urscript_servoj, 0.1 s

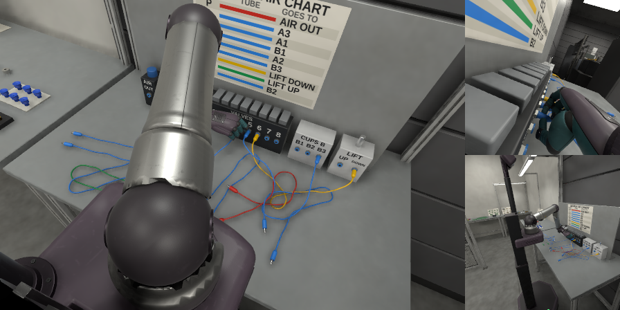R joints -24 81 14 69 102 -81 -6, 595 109 930, 38 -35 -86, 1 -93 38, 0, tips 16 36 105, 18 57 107, 6 45 63, -11 43 55, -22 42 51. Torso joints 881. Base. Camera -36 -107 1584, 61 22 -76, 42 -91 7
servoj([-0.4178, 1.4067, 0.2421, 1.2128, 1.7722, -1.4120, -0.1009])
rq_move(255)
set_thumb([0.016, 0.036, 0.105])
set_index([0.018, 0.057, 0.107])
set_middle([0.006, 0.045, 0.063])
set_ring([-0.011, 0.043, 0.055])
set_little([-0.022, 0.042, 0.051])
set_torso([0.881])
set_base([0.000, 0.000, 0.0000])

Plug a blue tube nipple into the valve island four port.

servoj([-0.4188, 1.4053, 0.2438, 1.2122, 1.7696, -1.4107, -0.1012])
set_thumb([0.016, 0.036, 0.104])
set_index([0.018, 0.056, 0.107])
set_middle([0.006, 0.045, 0.062])
set_ring([-0.010, 0.043, 0.056])
set_base([0.000, 0.000, 0.0001])
